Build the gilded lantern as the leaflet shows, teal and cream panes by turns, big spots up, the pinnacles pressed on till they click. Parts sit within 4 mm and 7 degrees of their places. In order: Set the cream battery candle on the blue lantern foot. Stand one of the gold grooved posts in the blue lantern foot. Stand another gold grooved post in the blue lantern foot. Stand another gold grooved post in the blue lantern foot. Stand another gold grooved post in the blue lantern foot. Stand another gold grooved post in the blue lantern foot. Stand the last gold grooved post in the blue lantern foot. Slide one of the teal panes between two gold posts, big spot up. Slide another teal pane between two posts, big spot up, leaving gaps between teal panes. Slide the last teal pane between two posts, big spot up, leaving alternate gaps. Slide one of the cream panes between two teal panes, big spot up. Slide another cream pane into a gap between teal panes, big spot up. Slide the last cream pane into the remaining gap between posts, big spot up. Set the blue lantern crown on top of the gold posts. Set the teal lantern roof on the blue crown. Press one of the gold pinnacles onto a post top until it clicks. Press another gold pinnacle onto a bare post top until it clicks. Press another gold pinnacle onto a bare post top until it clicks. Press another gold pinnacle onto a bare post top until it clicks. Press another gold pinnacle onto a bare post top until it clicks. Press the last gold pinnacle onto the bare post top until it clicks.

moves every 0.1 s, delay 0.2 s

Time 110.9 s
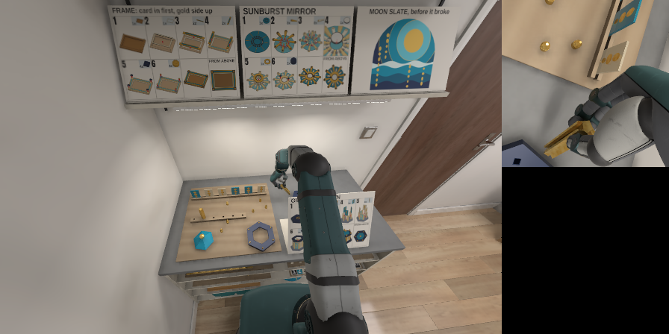C542 R553687420555583490428553545004t515537623i524556625m506556624e545580341

R527503516508521504500
R517501509505513502500
R508501504503506501500t501510497i498492497m500495498
Rt501508498i498494498m500496498
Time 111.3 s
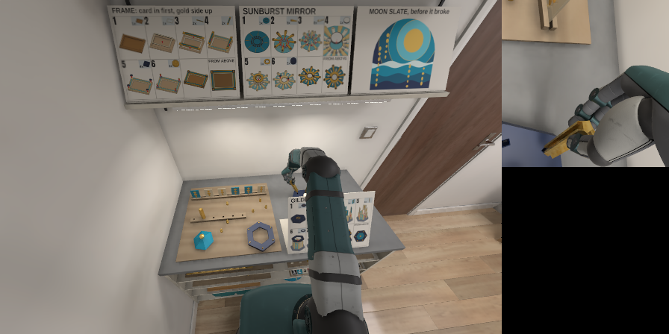C542 R564688427545588483445542572004t515537623i524556625m506556624e551584342

hold
hold
R499501500501500500500
R500503500502502500500
